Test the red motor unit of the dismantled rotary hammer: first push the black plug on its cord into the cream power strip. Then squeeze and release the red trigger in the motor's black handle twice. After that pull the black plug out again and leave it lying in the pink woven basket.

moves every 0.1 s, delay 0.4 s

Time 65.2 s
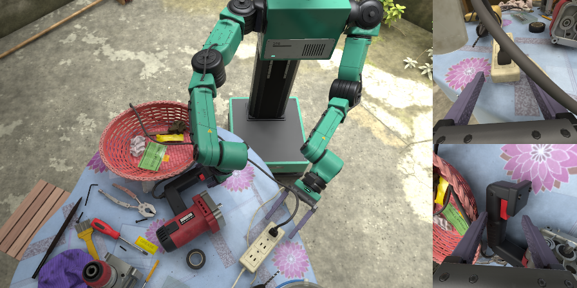C559 R492723356469592523551537422059e497667414 L545730316436535431427500568071e610709427

R497509503500500501500 L501498501500500500490
R498510502 L501498502500500500490
R499508502500500500500 L501498502500500500490
R500504501500500499497
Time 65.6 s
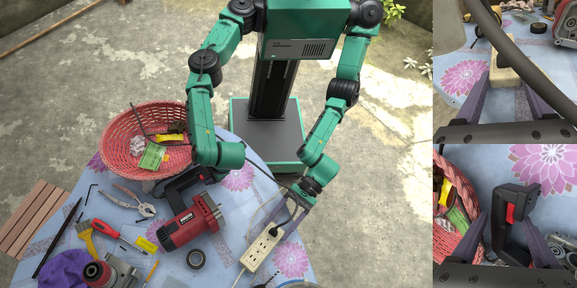C559 R490724359468591525550538423059e494669415 L543731314437534431426500567051e608707425

R500504501
hold
R501502499498499500482
L501499500
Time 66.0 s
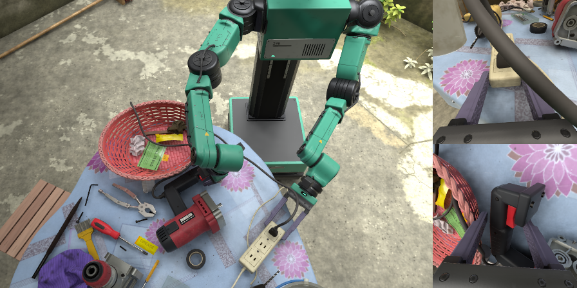C559 R489728359467591525550540423059e494670415 L543731314437534431426500568051e608707425

R501502499499499499511
hold
hold
hold
